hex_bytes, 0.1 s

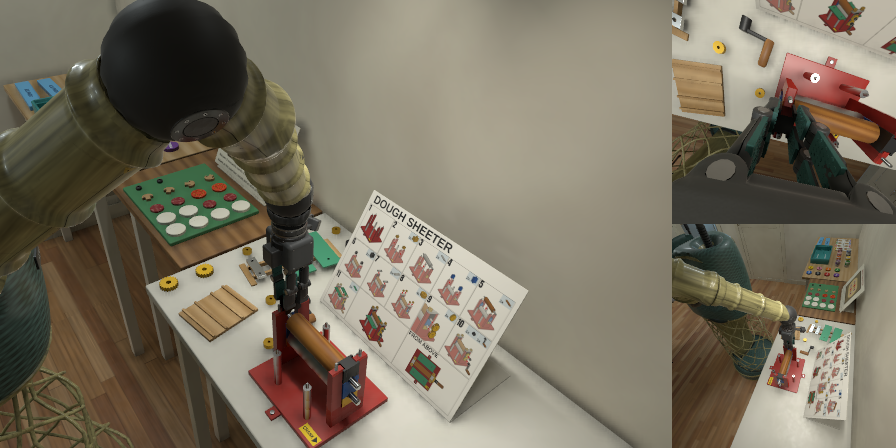R -63 719 781, 0 100 0, 62 0 -79, 22. Base. Camera 913, 2 58 82, 100 -3 0

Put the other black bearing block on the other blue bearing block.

80080084B800800800E9A800800800
